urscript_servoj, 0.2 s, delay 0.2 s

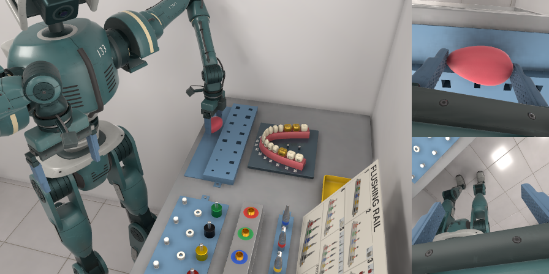R joints 126 54 -100 118 -62 98 -116, 358 -213 370, 0 0 -100, 0 -100 0, 110. L joints 47 107 -95 131 64 -48 50, 188 429 50, 1 0 -100, -28 96 0, 87. Torso joints 501. Base. Camera 982 -467 923, -54 58 -62, 74 67 -3
servoj([2.2011, 0.9508, -1.7440, 2.0594, -1.0893, 1.7045, -2.0325]) # right
rq_move(0) # right
servoj([0.8208, 1.8744, -1.6597, 2.2891, 1.1227, -0.8315, 0.8672]) # left
rq_move(53) # left
set_torso([0.501])
set_base([0.000, 0.000, 0.0000])

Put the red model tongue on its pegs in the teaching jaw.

servoj([2.2011, 0.9518, -1.7439, 2.0597, -1.0893, 1.7046, -2.0328]) # right
servoj([0.8232, 1.8952, -1.6326, 2.3051, 1.1532, -0.8514, 0.8309]) # left
rq_move(64) # left
